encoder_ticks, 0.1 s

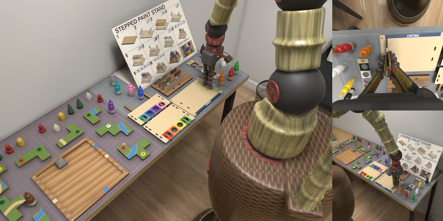R joints 65 25 45 87 0 22 -35, 246 -471 841, 0 0 -100, 51 86 0, 3. Torso joints 317. Base. Camera 229 581 1722, 14 -68 -72, -98 -20 0
2793,2332,2564,3042,2050,2301,1652,3,317,0,0,2048

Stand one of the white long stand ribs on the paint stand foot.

2791,2335,2565,3040,2044,2299,1659,0,317,0,0,2048
